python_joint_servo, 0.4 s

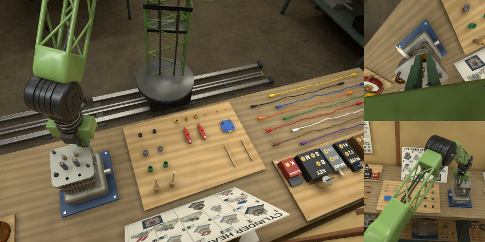R joints 16 58 72 0 50 169, 1013 -273 193, 0 0 -100, 9 100 0, 12. Torso joints 853. Base. Camera 1339 -40 864, -53 9 -85, 4 100 9
arm.servo_j([0.278, 1.016, 1.259, 0.000, 0.867, 2.950])
arm.gripper.move(0.012)
torso.move(0.853)
base.move(0.000, 0.000, 0.000)

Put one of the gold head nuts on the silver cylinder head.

arm.servo_j([0.277, 1.016, 1.258, 0.000, 0.868, 2.951])
arm.gripper.move(0.027)
